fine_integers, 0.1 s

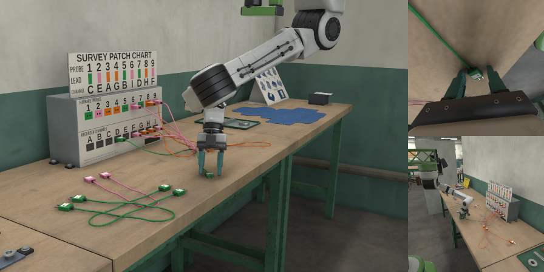R 610 101 19, -15 35 -93, -92 -39 0, 49. Base. Camera -16 1195 449, 50 -83 -24, -86 -52 2
60961,10097,1858,-24088,16010,4762,4876,0,0,0

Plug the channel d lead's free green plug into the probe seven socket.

61025,10094,1906,-24090,16003,4761,876,-6,4,2
